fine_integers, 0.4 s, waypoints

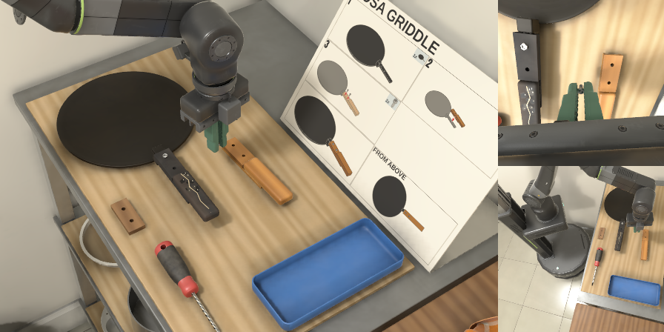R 537 -364 80, 0 0 -100, 97 -26 0, 8. Camera -215 -880 996, 58 35 -73, 52 -86 0
53685,-36364,7968,-24878,-19120,10,776

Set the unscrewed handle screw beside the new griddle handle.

57551,-39150,6290,-25869,-17795,30,0
